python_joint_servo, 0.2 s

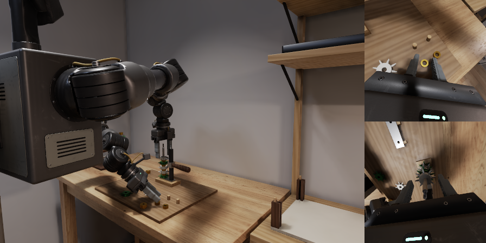R joints 102 -8 -120 59 -68 26 -100, 606 -11 146, 0 1 -100, 98 -18 0, 63. L joints 70 4 -108 112 -33 -56 -68, 402 -129 42, 41 -58 -71, -82 -57 0, 31. Torso joints 803. Base. Camera -258 -667 418, 84 53 -11, 53 -84 -2
right.servo_j([1.776, -0.141, -2.086, 1.034, -1.184, 0.448, -1.744])
right.gripper.move(0.063)
left.servo_j([1.225, 0.062, -1.891, 1.957, -0.574, -0.971, -1.188])
left.gripper.move(0.031)
torso.move(0.803)
base.move(0.000, 0.000, 0.000)

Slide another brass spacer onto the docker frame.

right.servo_j([1.836, 0.001, -1.975, 1.206, -1.193, 0.399, -1.634])
left.servo_j([1.207, 0.061, -1.912, 1.938, -0.521, -0.973, -1.236])
